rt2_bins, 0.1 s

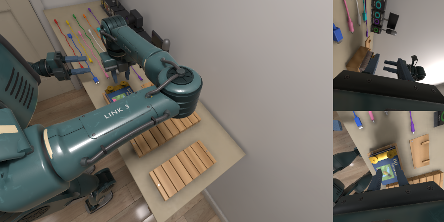R 396 32 154, 0 0 -100, 97 -23 0, 36. L 325 188 135, 89 -45 2, 0 5 100, 50. Base. Camera 180 -378 665, 43 31 -85, 74 -65 14

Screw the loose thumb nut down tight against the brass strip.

0 124 123 130 128 128 128 115 128 128 128 128 128 128 140 128 128 128
